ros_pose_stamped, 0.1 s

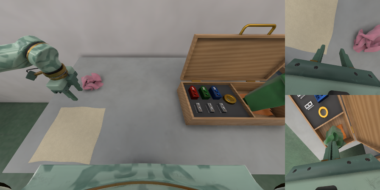R 428 -575 284, 1 0 -100, 96 -27 1, 2. L 433 319 122, 0 0 -100, 100 -1 0, 48. Base. Head 0 54. Camera 159 0 493, 58 0 -81, 0 -100 0
right_pose: {position: {x: 0.4280, y: -0.5751, z: 0.2844}, orientation: {x: 0.796, y: 0.605, z: 0.003, w: 0.003}}
right_gripper: {position: 0.0021}
left_pose: {position: {x: 0.4328, y: 0.3185, z: 0.1218}, orientation: {x: -0.712, y: -0.702, z: 0.000, w: 0.001}}
left_gripper: {position: 0.0480}
base: {forward: 0.0000, left: 0.0000, turn_left: 0.000}
head: {pan: 0.001, tilt: 0.950}

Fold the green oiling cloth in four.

right_pose: {position: {x: 0.4257, y: -0.5702, z: 0.3129}, orientation: {x: 0.819, y: 0.573, z: -0.001, w: 0.000}}
right_gripper: {position: 0.0000}
left_pose: {position: {x: 0.4329, y: 0.3185, z: 0.1217}, orientation: {x: -0.712, y: -0.702, z: 0.000, w: 0.001}}
head: {pan: 0.000, tilt: 0.950}
